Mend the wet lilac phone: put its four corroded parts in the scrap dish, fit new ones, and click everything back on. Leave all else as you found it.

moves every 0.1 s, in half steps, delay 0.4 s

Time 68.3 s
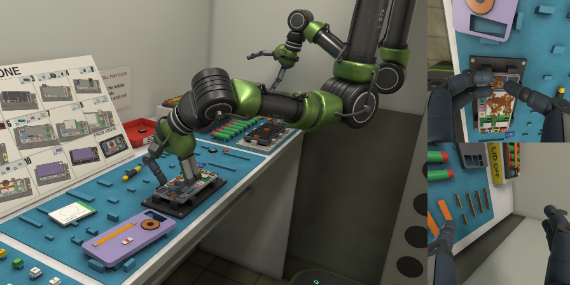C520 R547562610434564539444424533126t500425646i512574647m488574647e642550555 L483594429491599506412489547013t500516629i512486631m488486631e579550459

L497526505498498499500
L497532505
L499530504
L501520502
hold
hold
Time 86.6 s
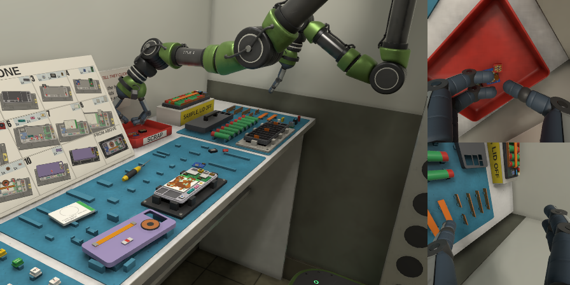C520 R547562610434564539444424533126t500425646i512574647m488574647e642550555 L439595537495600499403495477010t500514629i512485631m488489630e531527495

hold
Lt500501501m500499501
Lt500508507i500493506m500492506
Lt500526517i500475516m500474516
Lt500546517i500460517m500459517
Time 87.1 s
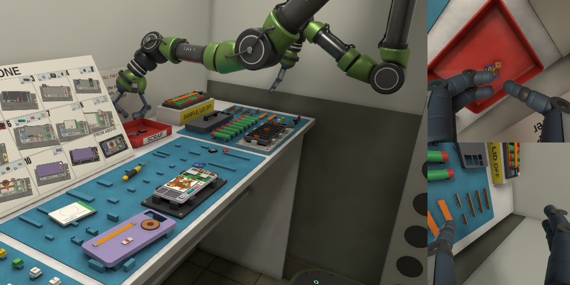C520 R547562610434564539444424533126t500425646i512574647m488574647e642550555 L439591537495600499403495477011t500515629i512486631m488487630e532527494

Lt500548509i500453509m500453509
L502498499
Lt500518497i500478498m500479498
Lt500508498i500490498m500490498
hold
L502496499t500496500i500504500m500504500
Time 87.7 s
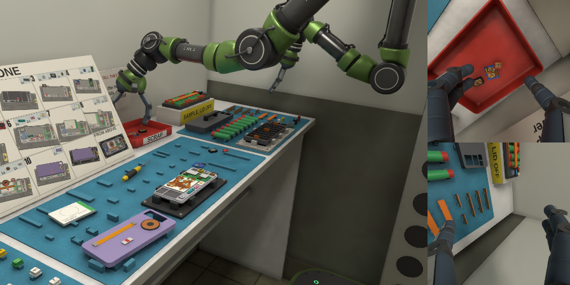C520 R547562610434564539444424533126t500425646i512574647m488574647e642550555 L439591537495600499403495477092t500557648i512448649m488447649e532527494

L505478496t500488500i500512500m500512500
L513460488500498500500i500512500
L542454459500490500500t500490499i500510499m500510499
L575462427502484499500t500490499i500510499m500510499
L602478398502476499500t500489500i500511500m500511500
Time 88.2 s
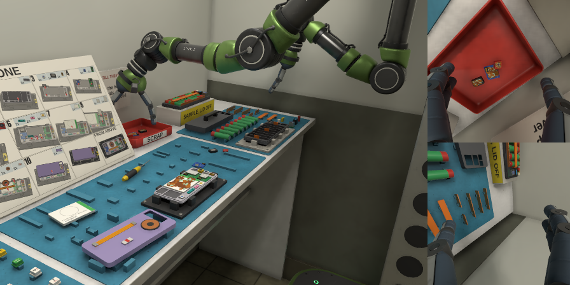C520 R547562610434564539444424533126t500425646i512574647m488574647e642550555 L439591537495600499403495477125t500572646i512429647m488430647e532527494

L621488383501474498500t500488500i500512500m500512500
L627496375501472498500t500488500i500513500m500512500
L629498374501472498500t500488500i500512500m500512500
L628500370501470498500t500499500i500501500m500501500
L625500367501468496500t500495500i500504500m500504500
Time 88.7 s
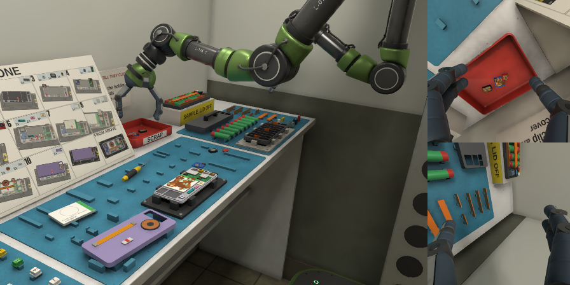C520 R547562610434564539444424533126t500425646i512574647m488574647e642550555 L450585526495600500405495469089t500554645i512448647m488448647e541535488

L619500362501466496500t500499500i500501500m500501500
L609500355501462496500t500495500i500504500m500504500
L596500348499460496500i500503500m500503500
L580500340499456496500i500502500m500502500
L555500333499452496500t500494500i500505500m500505500
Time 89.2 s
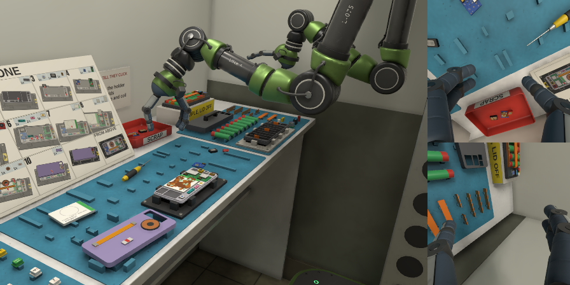C520 R547562610434564539444424533126t500425646i512574647m488574647e642550555 L473584502496600500413497451067t500543646i512459647m488458647e564547472

L531500329501448496500t500498500i500501500m500501500
L508502329501448496500t500495499i500504499m500504499
L494508340499450498500t500502500i500499500m500500499
L490520378499460498500t500502500i500499500m500499500
L494530419498474499500
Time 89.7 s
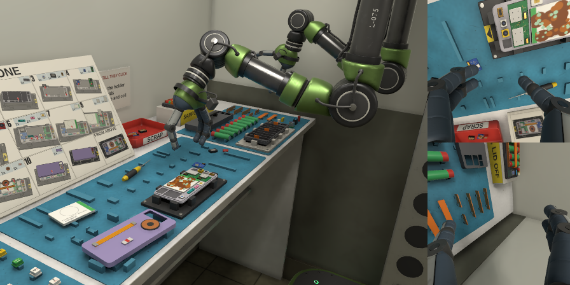C520 R548562610434564539444423533126t500425646i512574647m488574647e642550555 L489585472498600500430499429057t500537646i512463647m488463647e582550461

L496528457m500499501
L500520479
L500510492
L501504498500498500500
hold
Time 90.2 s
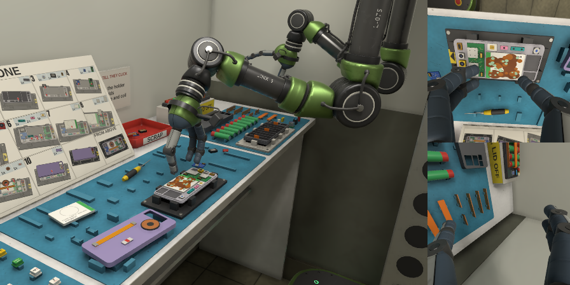C520 R547562610434564539444424533126t500425646i512574647m488574647e642550555 L489588447500600501452501412058t500538645i512463646m488463646e582550461

hold
hold
hold
L502514499499500502500
L502526501
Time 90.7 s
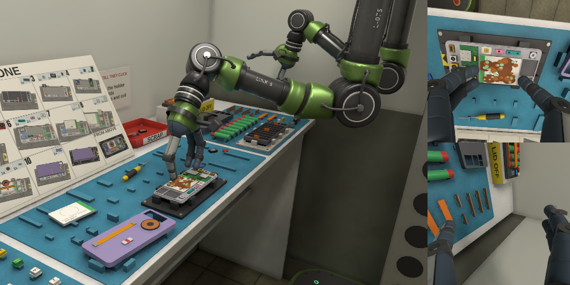C520 R547562610434564539444424533126t500425646i512574647m488574647e642550555 L489590446500600500453501412058t500538645i512463646m488463647e582550461

L502534501
L502530499
L502520499
hold
L502504499
hold
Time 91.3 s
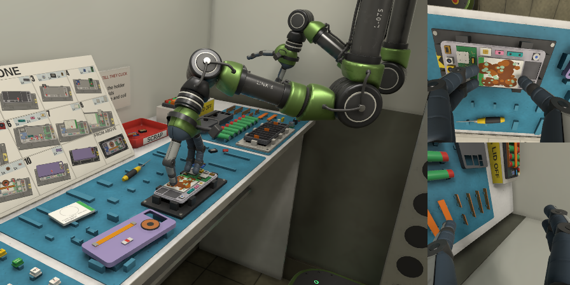C520 R547562610434564539444424533126t500425646i512574647m488574647e642550555 L489593446500600500453500412058t500538645i512463646m488463647e583550461

hold
Lt500496500i500504500m500504500
Lt500495500i500505500m500505500
Lm500505500
Lt500495500i500505500m500505500
Lt500499500i500500501m500505500
Lm500501500
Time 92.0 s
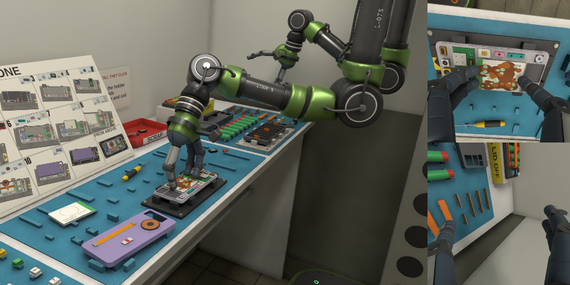C520 R547562610434564539444424533126t500425646i512574647m488574647e642550555 L489595446499600500453500412056t500536645i512464646m488464647e583550461

Lt500494499i500504499m500505499
Lt500489497i500508498m500509498
Lt500485497i500511498m500511498
L502496499
L502488499
L502468499
L498448509t500486497
L483442542500502500500
L465446583
L449464622500504500500
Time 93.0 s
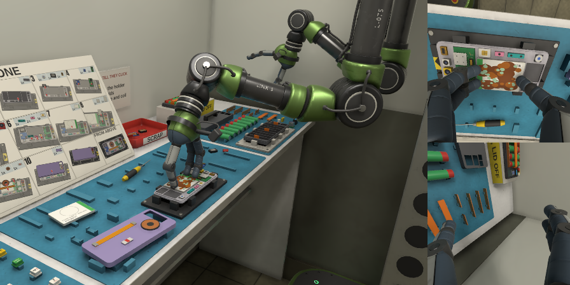C520 R547562610434564539444424533126t500425646i512574647m488574647e642550555 L489595446500600500453500412052t500534645i512466647m488466647e583550461

L437478647
L434490658500504500500
L432494663
L434496662500504500500
L432498665
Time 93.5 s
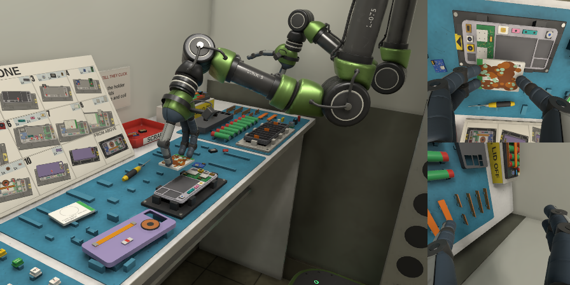C520 R547562610434564539444424533126t500425646i512574647m488574647e642550555 L483586458499600500452499412052t500534645i512466647m488466647e577549462

L432498665502504499500
L432498665
L432496663502504501500
L434496662502504501500
L434498658501504502500
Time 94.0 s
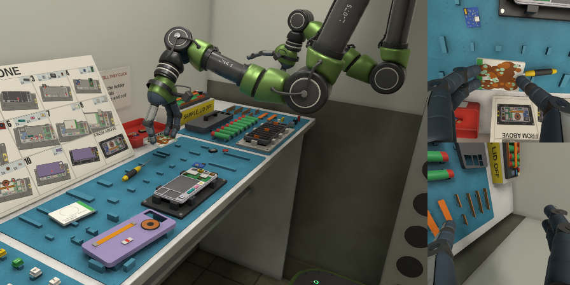C520 R547562610434564539444424533126t500425646i512574647m488574647e642550555 L470585489500600499450499413052t500534645i512466647m488466647e559546471

L441504645
L456516610
L474526570502502501500
L489526534
L496518514
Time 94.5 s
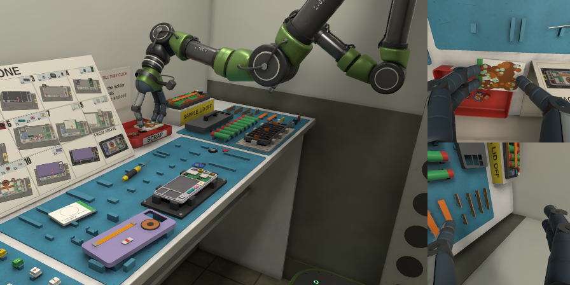C520 R547562610434564539444424533126t500425646i512574647m488574647e642550555 L456585520500600499448499414052t500534645i512466647m488466647e540535488

hold
hold
hold
hold
L501514498
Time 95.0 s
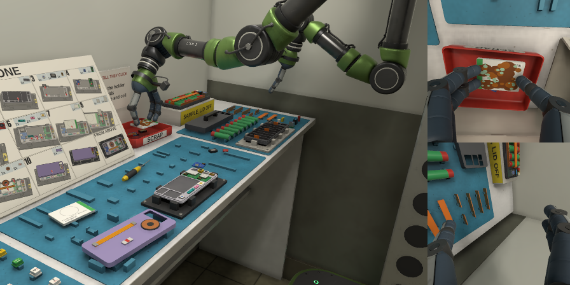C520 R547562610434564539444423533126t500425646i512574647m488574647e642550555 L451590533499600500447499415052t500534645i512466647m488466647e531525498

L499528498
L499546498499500498500
L499552498
L500550500
L502540499
L502524499
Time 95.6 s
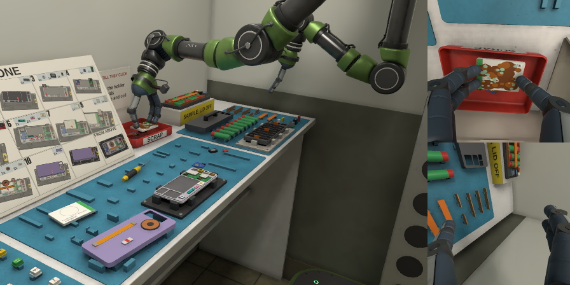C520 R547562610434564539444424533126t500425646i512574647m488574647e642550555 L451593533499600500447500415052t500534645i512466647m488466647e531525498

hold
hold
L503500497
hold
hold
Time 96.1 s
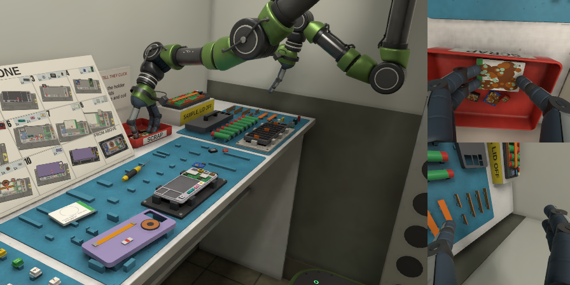C520 R547562610434564539444424533126t500425646i512574647m488574647e642550555 L451601533500600500447500415052t500534645i512466647m488466647e528522500

Li500511498
L502496499t500490498i500508498m500508498
L502490499t500498499i500502499m500502499
L502482499t500503500i500498500m500498500
L502464499t500504500i500497500m500497500
L502448491
L507436459
L512438416500502500500
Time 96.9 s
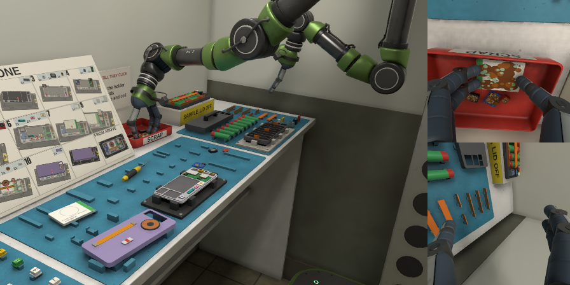C520 R547562610434564539444424533126t500425646i512574647m488574647e642550555 L451601533500600500447500415052t500535645i512466646m488466647e528522500

L520454374
L522474344500502500500
L524488329500502500500
L523496323500504500500
L518498322
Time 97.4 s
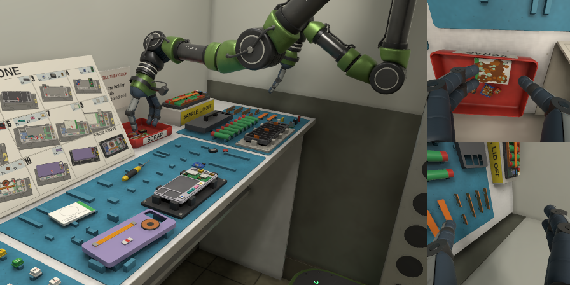C520 R547562610434564539444424533126t500425646i512574647m488574647e642550555 L451592528500600500447500415058t500538645i512463646m488463647e532527495

L513498324498504501500
L502498323
L492498324498504501500
L482498324
L471498325
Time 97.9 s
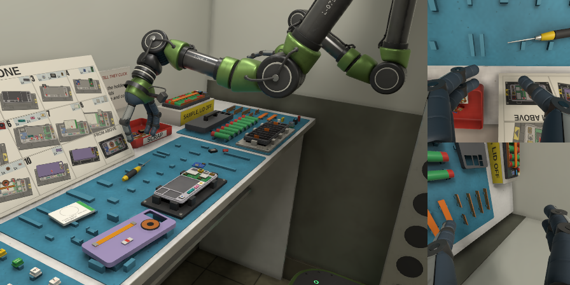C520 R547562610434564539444423533126t500425646i512574647m488574647e642550555 L455589494500600501445501416058t500538645i512463646m488463647e544540478

L462498328498502501500
L454498330498504501500
L446498332
L443498333499504502500
L442500340
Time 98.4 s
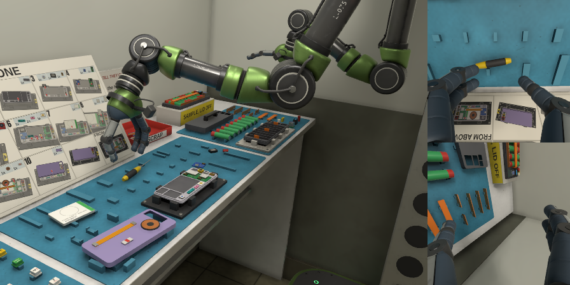C520 R547562610434564539444423533126t500425646i512574647m488574647e642550555 L452589460500600500443500418058t500538645i512463646m488463647e548543466

L446504351
L460516387
L476526428
L490526463498502501500
L498518486
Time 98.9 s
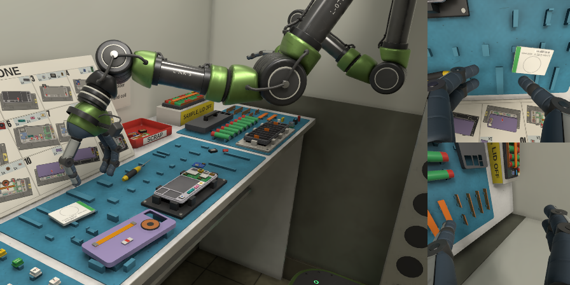C520 R547562610434564539444424533126t500425646i512574647m488574647e642550555 L441589428500600500442500419059t500538645i512463646m488463647e538538456

hold
L502502499
hold
hold
hold
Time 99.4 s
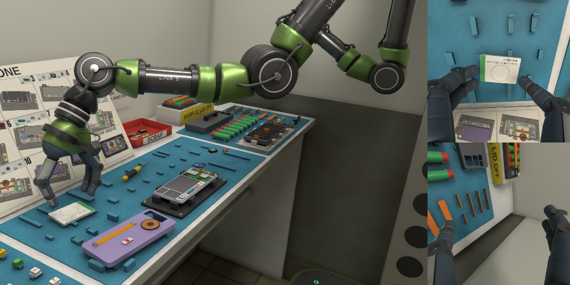C520 R547562610434564539444424533126t500425646i512574647m488574647e642550555 L436594416500600500441500419059t500538645i512463646m488463647e531533449

hold
hold
hold
L503496503
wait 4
L502514499502500501500
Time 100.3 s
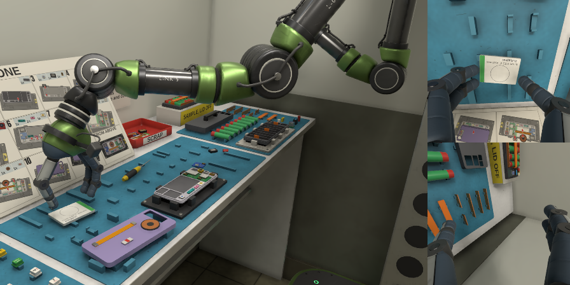C520 R547562610434564539444424533126t500425646i512574647m488574647e642550555 L436594416500600499441499419059t500538645i512463646m488463647e531533449

L502528499
L502536499
L502532501
L502520501
L502510501
hold
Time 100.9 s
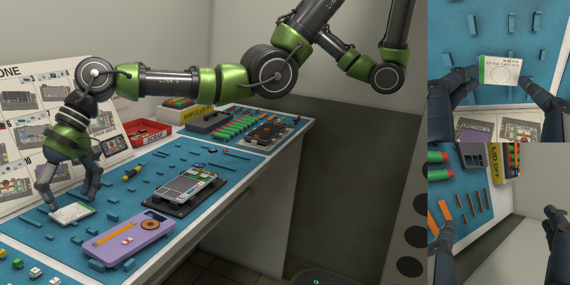C520 R547562610434564539444424533126t500425646i512574647m488574647e642550555 L436596416500600500441500419059t500538645i512463646m488463647e531533449

hold
hold
hold
Lt500499500
L502500499
hold
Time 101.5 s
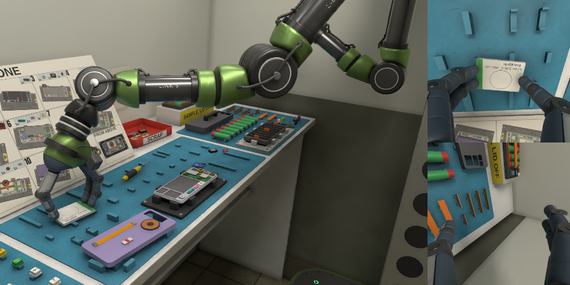C520 R547562610434564539444424533126t500425646i512574647m488574647e642550555 L436600416499600500441500419058t500538645i512463646m488463647e531533449

Lt500500501
Li500501500
Lm500501500
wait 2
Lt500495500i500505500m500505500
hold
Lt500494499i500505500m500505500
Lt500494499i500505500m500501500
Lt500499500i500501500
Lt500494499i500504500m500505500
Lt500489498i500508499m500509499
Lt500485496i500511498m500511498
L504500501
L504494501
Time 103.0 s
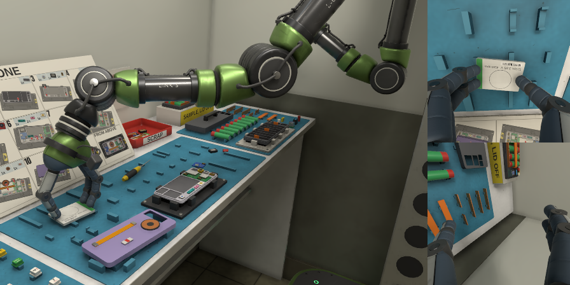C520 R547562610434564539444424533126t500425646i512574647m488574647e642550555 L436600416499600501441500419052t500534646i512465647m488465647e531533449

L504480501
L504458501
L502440501
L502434501
L502444499
L502464499
hold
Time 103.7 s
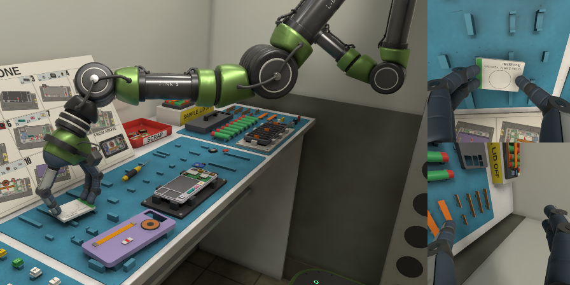C520 R547562609434564539444424533126t500425646i512574647m488574647e642550555 L436597416499600501441500419052t500534645i512465647m488465647e531533449

hold
hold
hold
L502496501
hold
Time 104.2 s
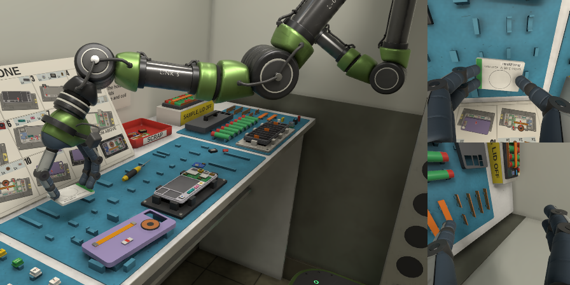C520 R547562610434564539444424533126t500425646i512574647m488574647e642550555 L436589416499600500441500419052t500534645i512465647m488465647e532534449

L502494501
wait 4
R502496501 L502494501
R502486501e500488500 L502484501e498486501
R502470501e500472500 L502468501e498470501
R504452501e500454500 L502450501e498452501
R504436499e496444501 L502434501e498442501
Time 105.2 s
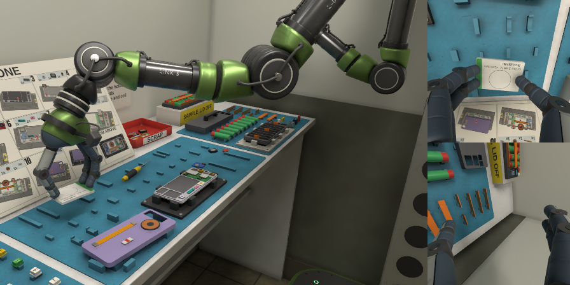C520 R547562610434564539444424533126t500425646i512574647m488574647e642550555 L436589416499600500441500419052t500534645i512465647m488465647e532534449

R504428499e495440504 L504426501e498438501
R502428499e495440504 L504426501e498438501
R502434501e496440501 L504432501e498438501
R502438501e498440501 L502436499e498438499
R502442501e500440500 L502438499e496438499
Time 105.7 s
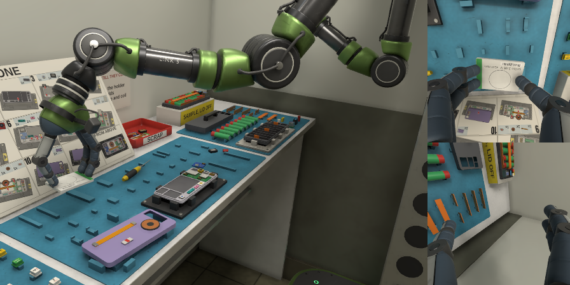C520 R547555609434564539444423533126t500425646i512574647m488574647e642544555 L436581416499600500441500419052t500534645i512465647m488465647e532528449

R502442501e500440500 L502438499e496438499
R504442501e500440500 L504438501e498438501
R504440501e500440500 L504438501e498438501
R504444501e502440499 L504444501e498438501
R502456501e503444497 L502456501e498444501
